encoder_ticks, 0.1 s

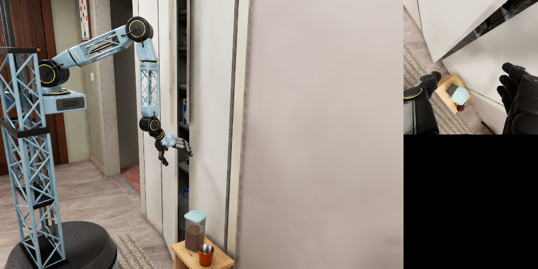R joints 43 60 -8 120 -49 -44 42, 553 -399 836, 63 -4 -78, 60 -61 52, 134, tips 0 -80 176, 30 78 178, 0 78 178, -30 78 178. Torso joints 655. Camera -481 -1638 1433, 68 68 -28, 71 -70 2
2537,2733,1957,3410,1495,1550,2530,134,0,-80,176,30,78,178,0,78,178,-30,78,178,655

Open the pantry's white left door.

2545,2744,1962,3404,1480,1539,2529,134,0,-80,176,30,78,179,0,78,179,-30,78,179,655
